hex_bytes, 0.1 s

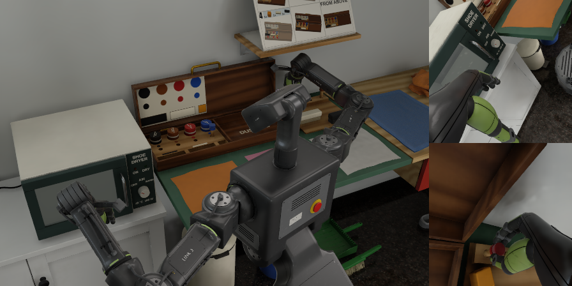R 319 978 1795, 1 100 0, -3 0 100, 16, tips 15 29 125, 23 60 125, 6 61 126, -9 40 59, -21 41 53. L -309 934 921, -1 100 -9, -11 -9 -99, 96, tips 15 12 123, 21 -106 124, 4 -106 125, -13 -107 122, -28 -104 102. Base. Camera 1056, 0 57 82, 100 0 0

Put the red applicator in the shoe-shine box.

8017F67D97CE7E9801FBC80280D7F38008008008008008008008008007FD80A7EF800800800800800800000800800800800800800800800800800800800800800800800800800
